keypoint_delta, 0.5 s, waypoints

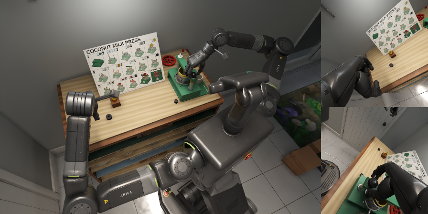R 189 765 722, 0 100 0, -93 0 -36, 35, tips 15 22 124, 24 72 125, 7 72 125, -10 40 65, -22 39 59. L -251 657 417, 0 100 0, 41 0 -91, 21, tips 17 -22 107, 17 -72 108, 6 -43 74, -10 -40 66, -22 -39 60. Base. Camera 977, 1 83 55, 100 -1 0

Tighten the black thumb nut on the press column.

R499500500457500530540500470t501500500i500500500m500500500r500500501l500500500 L499500500503501496499501504t500500500i500500500m500500500r500500500l500500500 B500500500
